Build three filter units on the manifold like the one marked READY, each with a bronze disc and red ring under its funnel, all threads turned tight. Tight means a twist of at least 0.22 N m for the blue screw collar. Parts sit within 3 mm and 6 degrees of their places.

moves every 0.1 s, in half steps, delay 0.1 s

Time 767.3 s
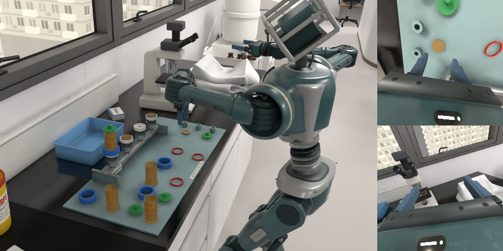C527 R568616713419500558558500581110e685616661 L501688627500600500463500407057e496619552

L512524504
L504512502500502500500
L500506500
hold
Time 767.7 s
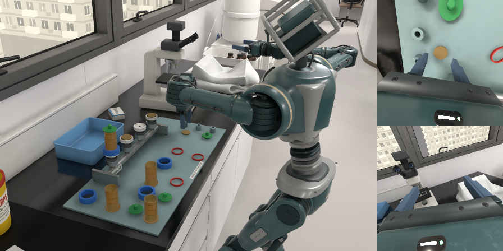C527 R568616712419500558558500581110e685616661 L503692628500600500461500408057e497622554

hold
hold
L501508498
L502518496
L502530496
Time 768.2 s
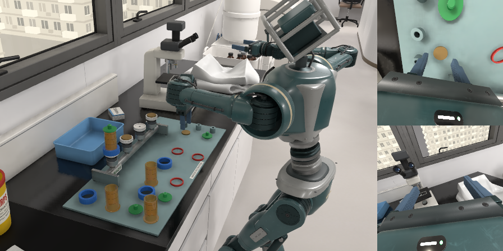C527 R568616713419500558558500581110e685616661 L503694627500600500461500408057e497623554

L501536498
L502530501
L500520500
L500510500
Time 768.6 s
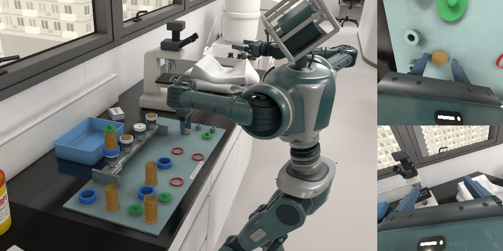C527 R568616713419500558558500581110e685616661 L503700627500600500462500408057e497626554

L500504500
hold
L500500500500500500479
hold
hold
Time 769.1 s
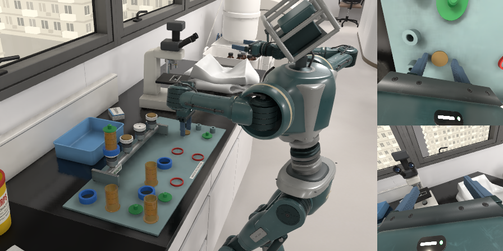C527 R568616713419500558558500581110e685616661 L503701627500600500461500408057e497627555

hold
hold
hold
L500500500500500500495
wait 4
L500496500500500500490
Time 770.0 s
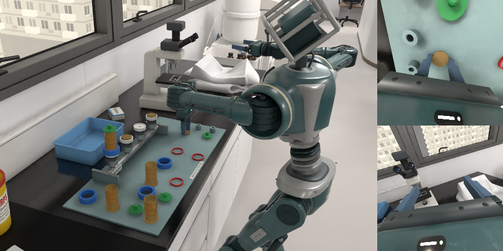C527 R568616713419500558558500581110e685616661 L503701627500600500461500408039e497627554

L500490500
L496476498500498500500
L490462493
L474446480500496500500e482464473
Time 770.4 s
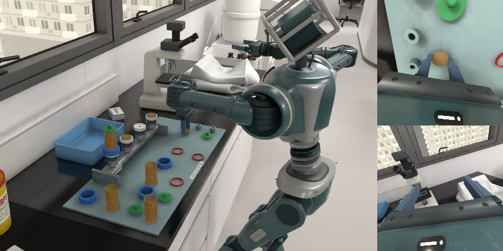C527 R568616713419500558558500581110e685616661 L502696626500600500462500407039e496625553

L459436466500494500500e479458462
L443432453500494500500
L435432447500494500500
L428436443500492500500
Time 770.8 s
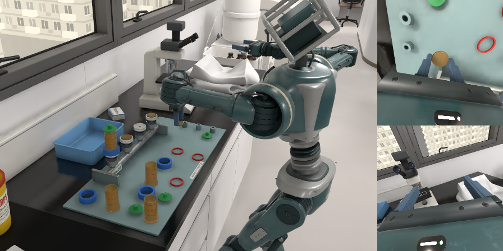C527 R568616713419500558558500581110e685615661 L493684619500600500466500406039e493618546

L427440440498492499500
L425446437498492499500
L422448438500492500500
L422452438500492500500
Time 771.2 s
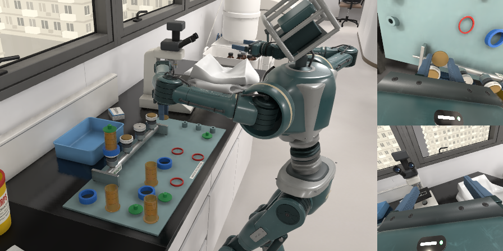C527 R568616713419500558558500581110e685615661 L475670604500600500472500404039e488611530

L424456439499494502500
L430466444499494502500
L438476450500494500500
L452490462500496500500
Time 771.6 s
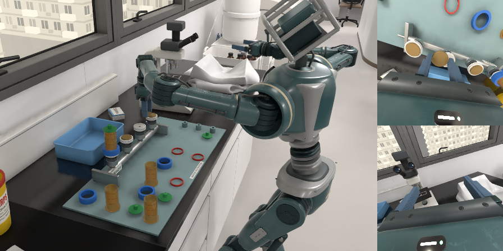C527 R568616712419500558558500581110e685615661 L460662592500600500477501403039e487609521

L468502475
L484508487499498502500
L496508495
L500504500
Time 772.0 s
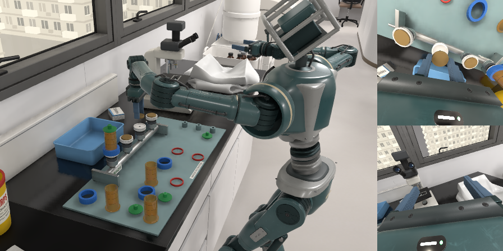C527 R568616713419500558558500581110e685615661 L456663588500600500478500402039e487610520

hold
hold
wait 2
L502508501e501494503
L501516503e501500503
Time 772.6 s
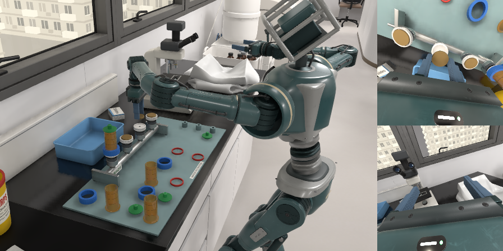C527 R568616713419500558558500581110e685615661 L456664588500600500478500402039e487610520

L501528503
L500536500
L500536500
L500530500
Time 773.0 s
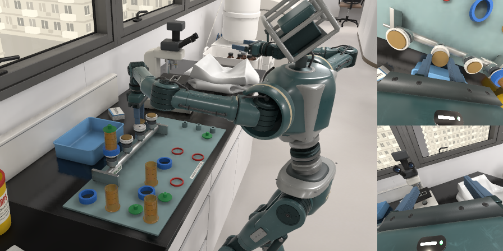C527 R568616713419500558558500581110e685616661 L456670589500600500478500402039e486611520

L500524500
L500516500
hold
hold
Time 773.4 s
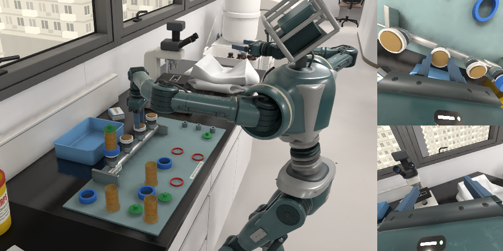C527 R568616712419500558558500581110e685616661 L456674589500600500478500402039e486614520

L500502500501500498513
hold
L500502500500500500500
hold
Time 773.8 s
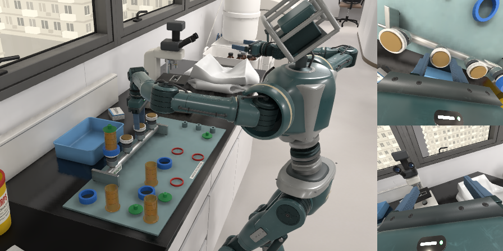C527 R568616713419500558558500581110e685616661 L456674589500600500478500402052e486614520

L500500500
L500498500
L500492500
L505482498
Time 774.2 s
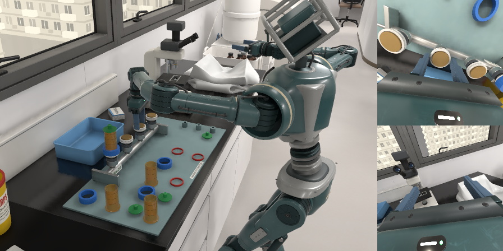C527 R568616713419500558558500581110e685616661 L456674589500600500478500402052e486614520

L515476497500500500515
L539482490
L564494485
L584508480
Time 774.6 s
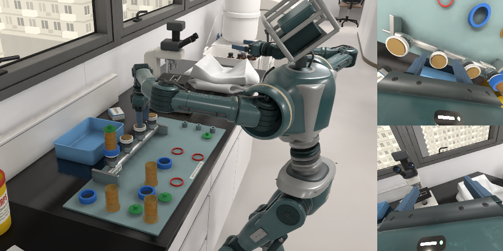C527 R568617713419500558558500581110e685616661 L462670587500600500478500402067e486612517

L597518478
L602526476e502498465
L602530476499500497500
L602532476
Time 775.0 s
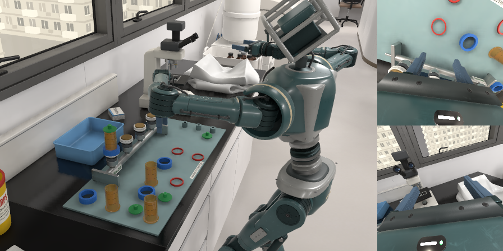C527 R568616713419500558558500581110e685616661 L482675583499600500478500402067e486612508

L600536475
L597538478
L591540479
L582542481
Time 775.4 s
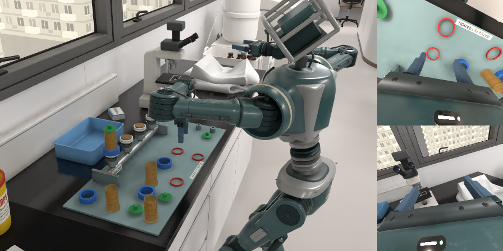C527 R568616713419500558558500581110e685616661 L505684577500600501478500402067e486615505

L566540484e497510514
L546536490
L526528493
L511518497498500499500
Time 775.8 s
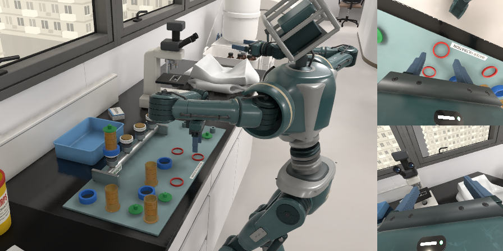C527 R568616713419500558558500581110e685615661 L515691575500600501478501402067e486617508

L503510499
hold
hold
hold
L500508500
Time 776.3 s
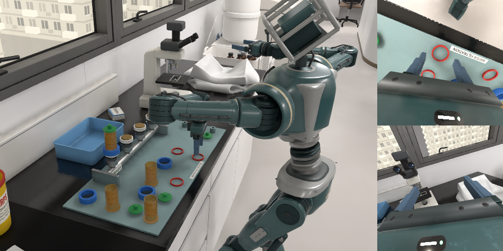C527 R568616712419500558558500581110e685615661 L516693575500600500478500402067e486618509

L501518498
L501530498
L502536501
L500532500
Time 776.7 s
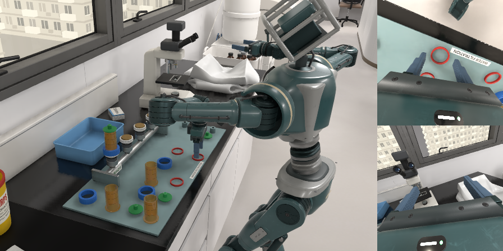C527 R568616712419500558558500581110e685615661 L516698574500600500478500402067e486621510

L500520500
L500508500
hold
hold
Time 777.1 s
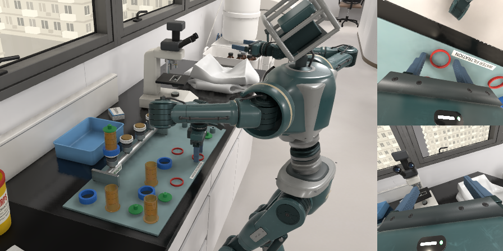C527 R568616713419500558558500581110e685615661 L516701574500600500478500402067e486623510

L500500500500500500480
hold
hold
hold
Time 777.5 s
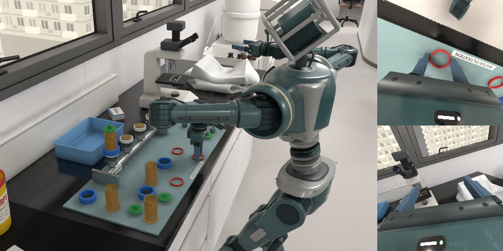C527 R568616713419500558558500581110e685615661 L516701574500600500478500402050e486623510

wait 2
L500498500500500500497
L500494500
L496482503
L493468505
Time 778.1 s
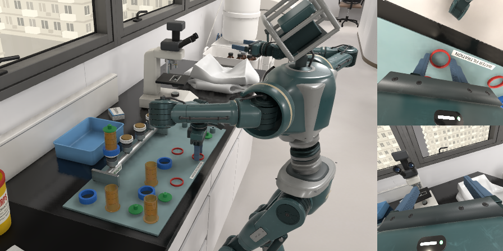C527 R568616713419500558558500581110e685615661 L516700574500600500478500402050e486622510

L481454515
L466444527
L449440539
L440440548
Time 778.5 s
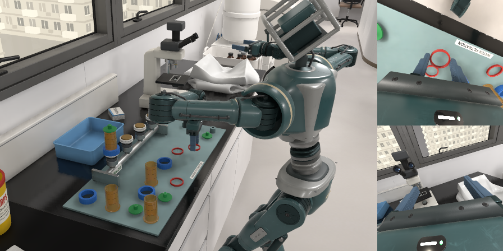C527 R568616713419500558558500581110e685615661 L509688580500600500478500402050e486617510

L432444553e502472528
L431448557e502474535
L428450558e503480538
L425452558502500501500e504484540
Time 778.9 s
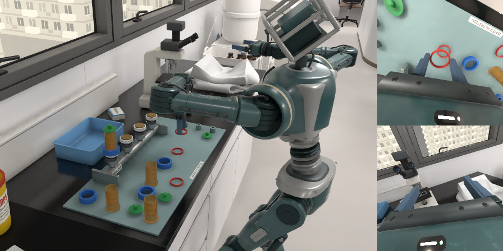C527 R568616712419500558558500581110e685616661 L497678590501600500478500402050e486613515

L425456558e506488550
L424458560e508490558
L425464558e511494562
L426470557e516492566
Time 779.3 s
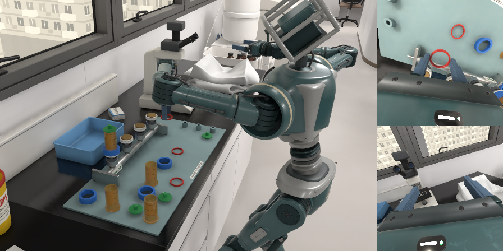C527 R568616713419500558558500581110e685616661 L479667604501600500478500402050e488609530

L434478550e517500563
L444486543501500503500e518502561
L459500531
L474508520
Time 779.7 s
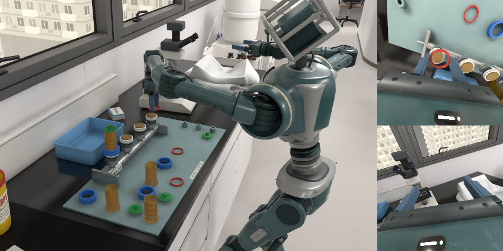C527 R568616713419500558558500581110e685616661 L468664613501600500478500402050e491609540

L487510509
L495508502
hold
hold
